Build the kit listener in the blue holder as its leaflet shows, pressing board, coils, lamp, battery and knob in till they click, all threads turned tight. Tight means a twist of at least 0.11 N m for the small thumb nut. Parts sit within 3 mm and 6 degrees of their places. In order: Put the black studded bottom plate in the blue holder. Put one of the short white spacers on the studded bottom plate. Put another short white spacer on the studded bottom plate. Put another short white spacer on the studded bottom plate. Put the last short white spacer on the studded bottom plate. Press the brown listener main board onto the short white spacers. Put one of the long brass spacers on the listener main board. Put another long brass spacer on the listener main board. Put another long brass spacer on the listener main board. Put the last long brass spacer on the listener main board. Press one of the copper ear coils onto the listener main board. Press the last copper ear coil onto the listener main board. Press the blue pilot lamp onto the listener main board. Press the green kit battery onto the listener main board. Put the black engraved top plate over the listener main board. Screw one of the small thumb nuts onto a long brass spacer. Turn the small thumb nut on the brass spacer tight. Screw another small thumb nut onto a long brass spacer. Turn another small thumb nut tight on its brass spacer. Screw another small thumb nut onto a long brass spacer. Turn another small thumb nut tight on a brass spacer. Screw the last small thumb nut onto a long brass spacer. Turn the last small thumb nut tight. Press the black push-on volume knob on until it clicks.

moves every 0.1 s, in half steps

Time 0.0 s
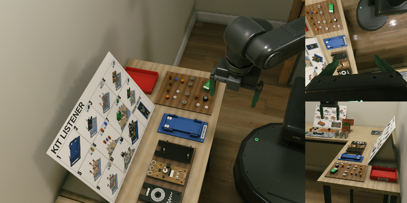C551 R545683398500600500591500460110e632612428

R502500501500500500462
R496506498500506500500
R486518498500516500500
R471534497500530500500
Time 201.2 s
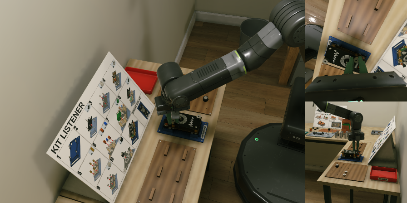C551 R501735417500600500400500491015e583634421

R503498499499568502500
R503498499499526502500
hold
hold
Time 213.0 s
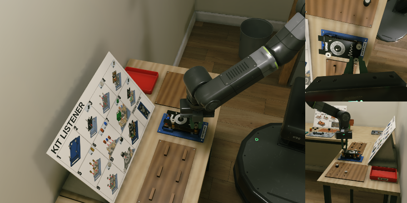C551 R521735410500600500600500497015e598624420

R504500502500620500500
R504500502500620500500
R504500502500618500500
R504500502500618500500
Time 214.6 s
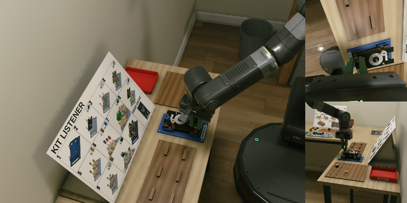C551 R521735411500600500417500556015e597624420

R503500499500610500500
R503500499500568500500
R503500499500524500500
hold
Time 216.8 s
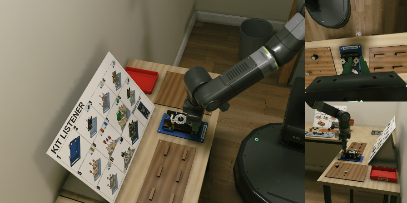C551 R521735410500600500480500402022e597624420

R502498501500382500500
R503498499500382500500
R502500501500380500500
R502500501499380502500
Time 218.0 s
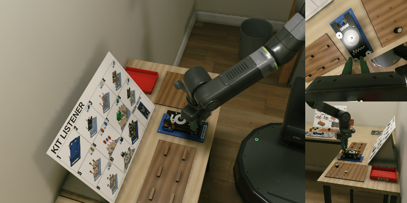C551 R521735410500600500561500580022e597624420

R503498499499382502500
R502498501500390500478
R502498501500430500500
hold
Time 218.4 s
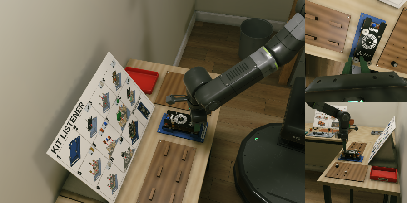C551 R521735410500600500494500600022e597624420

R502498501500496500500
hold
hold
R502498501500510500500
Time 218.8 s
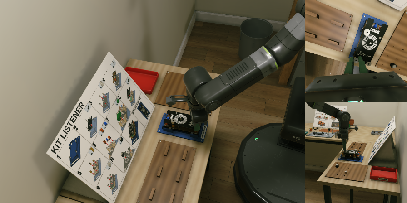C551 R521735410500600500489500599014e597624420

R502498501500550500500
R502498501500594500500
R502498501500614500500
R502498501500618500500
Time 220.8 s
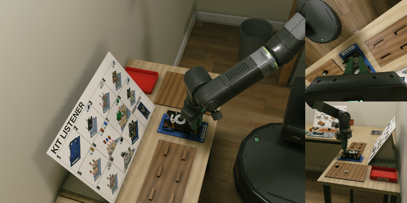C551 R521735411500600500427500432014e598624420

R504498500500620500500
R503498499498618499500
R503498499498618499500
R503498499500618500500
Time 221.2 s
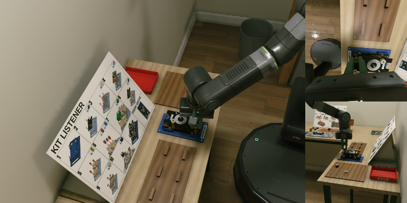C551 R521735411500600500401500515014e597624420

R503498499500620500500
R503498499500612500500
R503498499500568500500
R503498499500524500500
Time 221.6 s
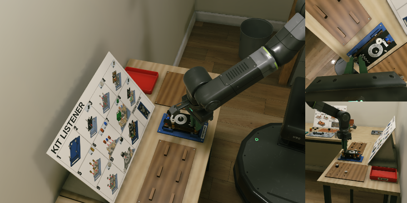C551 R521735410500600500446500584014e597624420

hold
hold
R503498499500500500510
R503498499500500500507
hold
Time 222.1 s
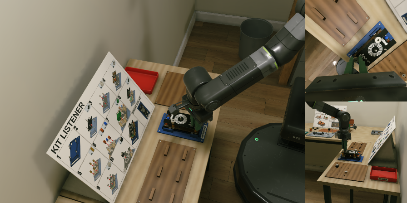C551 R521735410500600500448500585021e597624420

hold
R502498501500490500500
R502500501500448500500
R502500501500406500500
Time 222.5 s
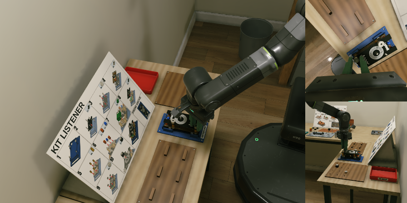C551 R521735410500600500427500569021e597624420

R502498501500386500500
R502498501500382500500
R502498501500382500500
R502498501500382500500
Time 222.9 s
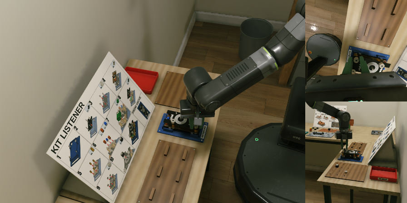C551 R521735410500600500400500498021e597624419

R502498501500380500500
R502500501500380500500
R502500501500382500500
R502498501500382500500
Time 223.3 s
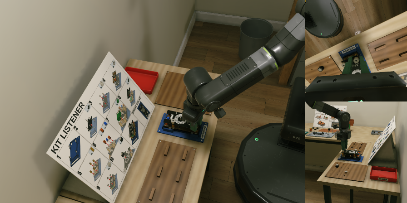C551 R521735410500600500448500414021e597624420

R502498501500380500500
R503498499500380500500
R503498499500382500500
R502498501500382500500
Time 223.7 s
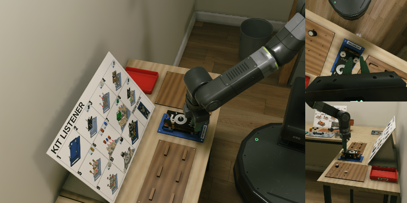C551 R521735410500600500535500406021e598624420

R502498501500382500500
R502498501500382500500
R502498501500380500500
R502500501500380500500
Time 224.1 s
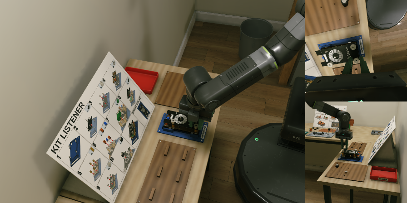C551 R521735410500600500595500469021e597624420

R503500499502382501500
R503498499502382501500
R502498501500382500500
R502498501500382500500
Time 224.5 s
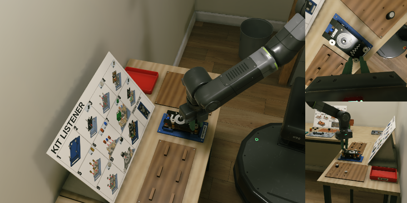C551 R521735410500600500584500555021e597625419

R502498501500380500500
R502498501500380500500
R502500501500382500500
R502500501500390500479
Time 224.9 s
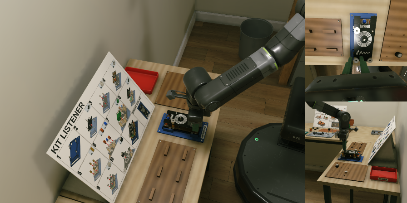C551 R521735410500600501520499598021e597625419

R503498499498430499500
hold
R502498501
hold
hold
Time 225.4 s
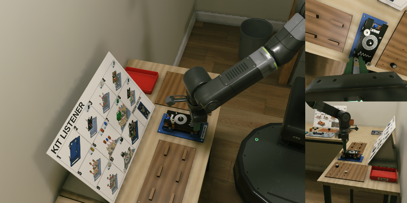C551 R521735410500600500489500599015e597625420

R502498501499508502500
R502498501499550502500
R502498501500594500500
R503498499500614500500
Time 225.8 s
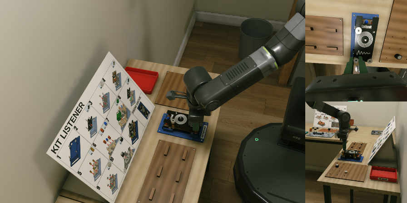C551 R521735410500600500526500597015e597624420

R503498499500618500500
R502498501500620500500
R502498501500620500500
R502498501500618500500
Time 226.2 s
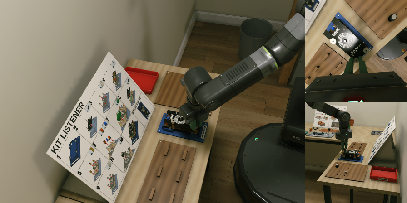C551 R521735410500600500592500540015e597624420

R502498501500618500500
R502498501500618500500
R504498502500618500500
R504498500500620500500
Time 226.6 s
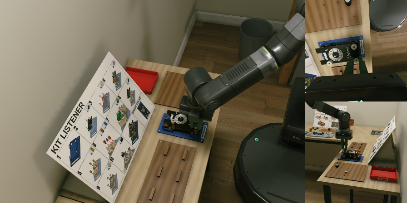C551 R521735410500600500589500454015e597624420

R503498499500620500500
R504498502500618500500
R504498502500618500500
R504498502500620500500
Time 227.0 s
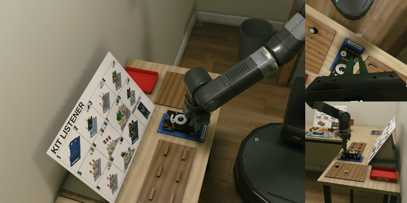C551 R521735410500600500519500402015e597624420

R504498500500620500500
R503498499500618500500
R503498499500618500500
R504498502500618500500
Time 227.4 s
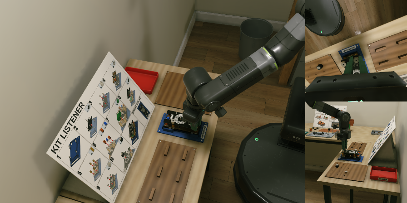C551 R521735410500600500435500424015e597625419

R504498502500620500500
R503498499500620500500
R503498499500618500500
R503498499499618502500
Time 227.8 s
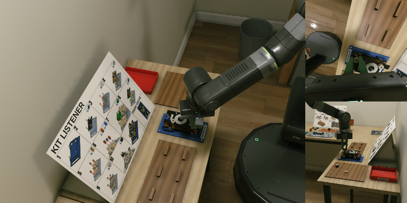C551 R521735410500600500400500503015e597625420

R503498499499618502500
R503498499500618500500
R503498499500612500500
R502498501500570500500
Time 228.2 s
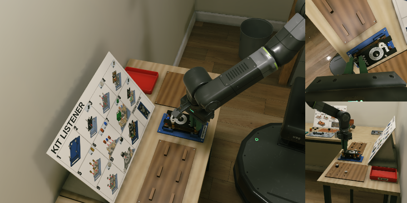C551 R521735410500600500439500579015e597624420

R502498501500524500500
hold
hold
R503498499500500500510
R503498499500500500507
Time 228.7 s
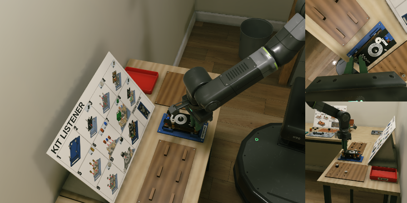C551 R521735410500600500448500585015e597625420

hold
hold
R502498501500492500500
R502500501500450500500
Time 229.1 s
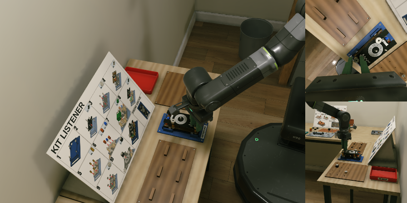C551 R521735410500600500445500584022e597625419

R502500501500406500500
R502498501500386500500
R502498501500382500500
R502498501500380500500
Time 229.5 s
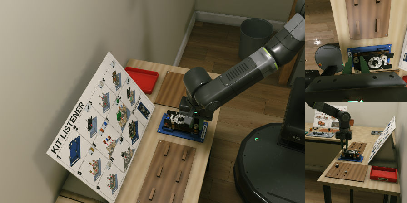C551 R521735410500600500402500521022e597625419

R504498502500380500500
R502498501500382500500
R502498501500382500500
R502500501500382500500
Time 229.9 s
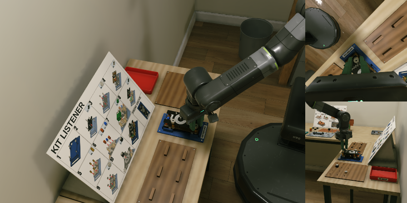C551 R521735410500600500423500436022e597624420

R503498499500382500500
R503498499500380500500
R502498501500380500500
R502500501500382500500
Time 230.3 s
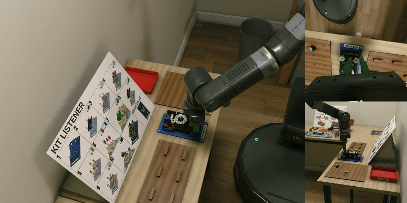C551 R521735410500600500502500400022e598624420

R502498501500382500500
R502498501500382500500
R502498501500380500500
R503500499500380500500
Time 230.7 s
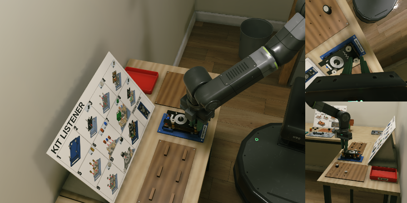C551 R521735410500600500572500431022e597624420

R503498499502382501500
R502498501502382501500
R502498501500382500500
R502500501500382500500
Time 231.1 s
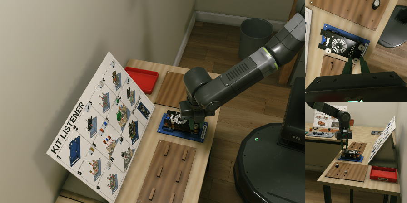C551 R521735410500600500597500524022e597625420

R502498501500380500500
R502498501500380500500
R502498501500382500500
R503500499500382500500
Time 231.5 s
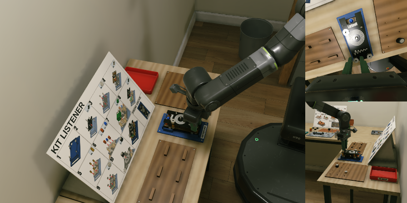C551 R521735410500600500541500591022e597625420

R503498499500390500478
R502498501499430502500
hold
hold
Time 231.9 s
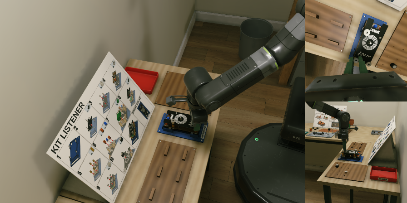C551 R521735410499600500489500599014e597624420

R502498501500508500500
R502498501500550500500
R502498501500596500500
R502498501500616500500
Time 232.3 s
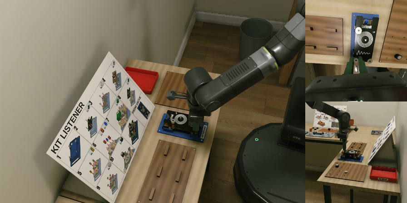C551 R521735410500600500526500597014e597624420

R502498501498618499500
R502498501498618499500
R502498501500618500500
R502498501500618500500
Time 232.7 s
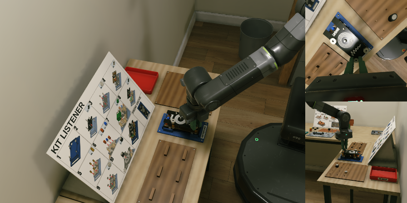C551 R521735410500600500591500540014e597624420

R502498501500620500500
R502498501500620500500
R504498502500618500500
R504498502500618500500
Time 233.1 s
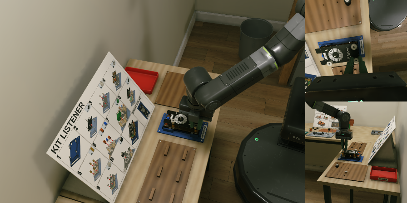C551 R521735410500600500589500454014e597624420

R504498502500618500500
R504498502500620500500
R504498500500620500500
R504498500500618500500
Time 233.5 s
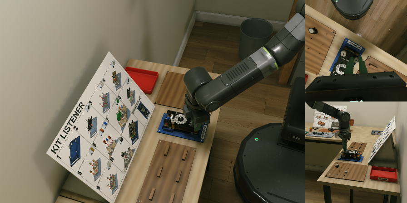C551 R521735410499600500519500402014e597624420

R504498500498618499500
R504498502498618499500
R504498502500620500500
R504498500500620500500
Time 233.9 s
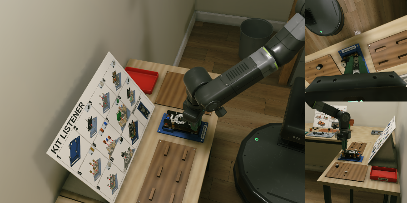C551 R521735410500600500435500424014e597624420

R503498499500618500500
R503498499500618500500
R503498499500618500500
R503498499500620500500
